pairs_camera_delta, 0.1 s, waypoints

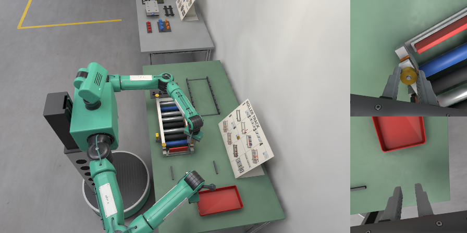R 77 407 1151, -3 60 80, 15 79 -59, 22. L 108 160 1452, -3 60 80, -85 -43 29, 27. Base. Camera 1350, 3 -61 -80

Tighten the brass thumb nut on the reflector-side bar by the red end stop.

R: position x=+0 y=+1 z=+0 rotation rx=-0.3 ry=+0.5 rz=+0.5 | L: position x=-1 y=+1 z=-1 rotation rx=-0.3 ry=+6.9 rz=+9.2 grip=-27 | base forward=+0 left=+0 turn_left=+0.0
